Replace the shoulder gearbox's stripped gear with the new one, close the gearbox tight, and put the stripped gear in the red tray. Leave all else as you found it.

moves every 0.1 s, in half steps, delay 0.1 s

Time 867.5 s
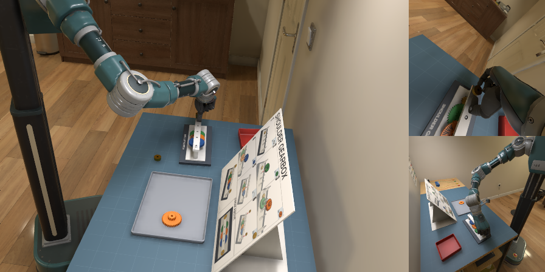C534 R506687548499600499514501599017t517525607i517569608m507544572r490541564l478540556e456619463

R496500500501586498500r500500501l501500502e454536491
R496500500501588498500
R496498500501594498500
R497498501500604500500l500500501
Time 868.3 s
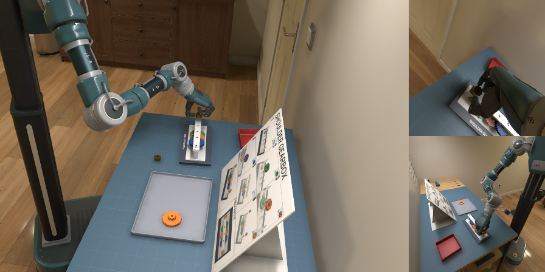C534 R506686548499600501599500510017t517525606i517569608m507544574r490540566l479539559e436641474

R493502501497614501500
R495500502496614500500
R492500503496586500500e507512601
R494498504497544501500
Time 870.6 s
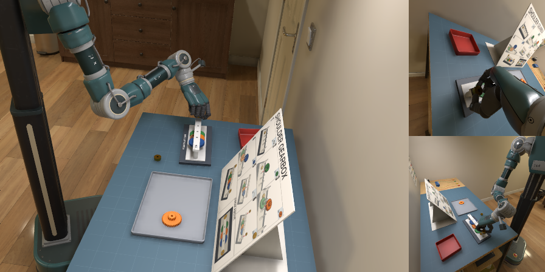C534 R505687548500600500573500432009t517530606i518563607m507544569r490540561l479540555e434650503

R502498501500390500500m500500497l500500498
R502500501500380500500m500500497r500501497l500501498
R501500503500378500500e530432374
R501500503502378501500m500500497l500501498
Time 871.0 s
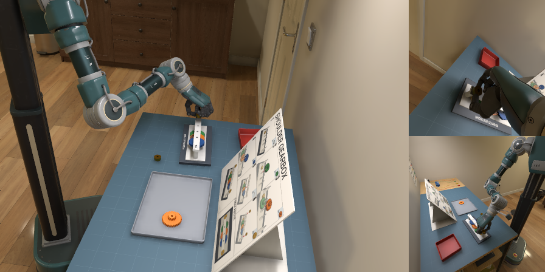C534 R506687548499600499600501501008t518530606i518563608m507544565r491541558l479540553e435644481

R500498504502380501500m500501498r499501499
R500498504503392499500
R500498504503404499500
R500498504502410501500r500501499l500501500
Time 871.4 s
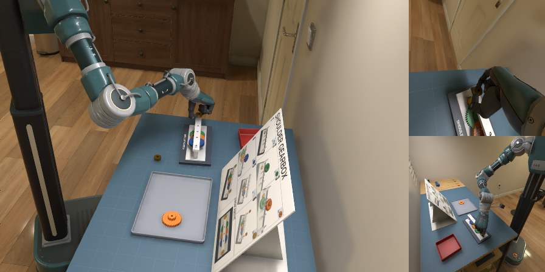C534 R506687548500600499564500577009t518530606i518563608m507545563r490542557l478541551e448625461

R500500504501414503500
R500500504502416501500
R500500504502412501500
R498500506500406500500
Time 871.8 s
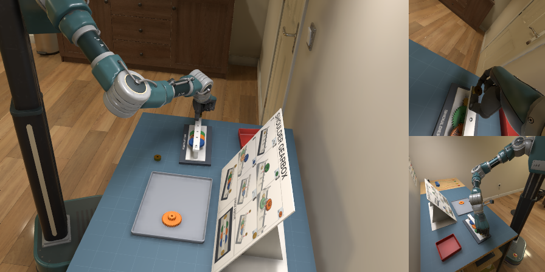C534 R506687548500600500510500600009t519530606i518562608m507545563r490542556l478542551e457617463

R498500506499398502500
R498500506499390502500
R498500506499382502500
R496498505500378500500
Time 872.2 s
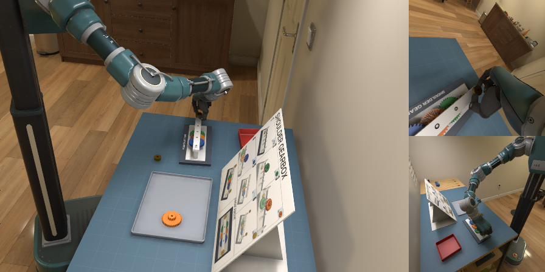C534 R506687549500600500440500580009t519530606i518563608m507545563r490542556l478542551e467618478

R496498505499386502500e550482602
R496498505497428501500
R497498503497470501500
hold
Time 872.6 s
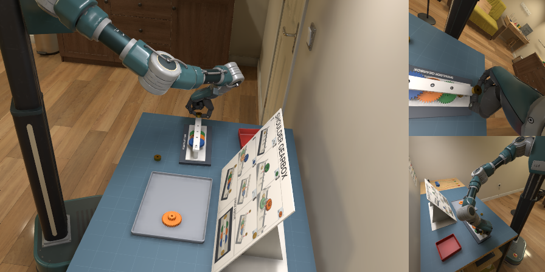C534 R506687549500600501408500539009t519530606i518563608m507545563r490542556l478542551e473615491

hold
Rt499508496i501491496r500501500
Rt499504498i500496498
R497498501498502499500t500499500i501500500r500499500
R497498503498506499500i500501500r500499500
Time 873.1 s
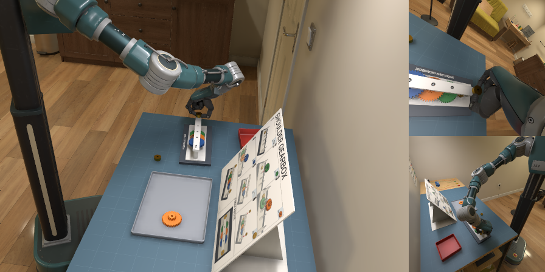C534 R506687549500600501408499538009t519530606i518563608m507545563r490543556l478542551e474615492

R497500503500510500500t500498500i500501500
R497500501500522500500t500498500i500502500
R498500499500538500500t499496500i500503500
R498498499500560500500t498495501i499505500m500499505r500498502l500500502
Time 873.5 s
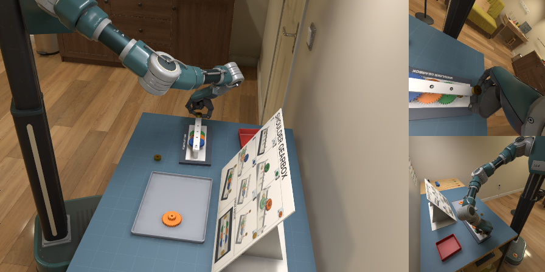C534 R506687550500600500413500548013t519527607i518565608m507545563r490542556l478542551e472616488

R499500497500580500500t498497500m500498507r500499506l501498505
R501498498500598500500t499500499m500498507r500500505l501497504e458506419
R499498497500606500500m500500506r500500503l501498504
R499498497501608498500r500500502l500500503
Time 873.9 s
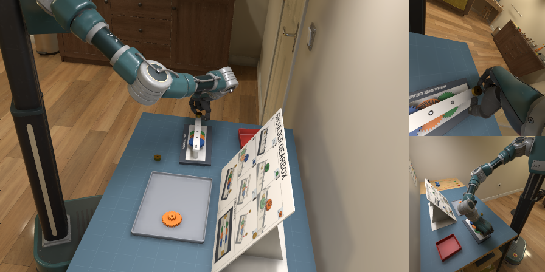C534 R506687549499600500445500584018t517523607i517570608m507543570r490541561l479540555e466618477

R498500499501604498500r500500502
R498498499501598498500m500500501r500500502l500500502
R497498501501590498500r500500502e462506462
R496500500501584498500r500500502
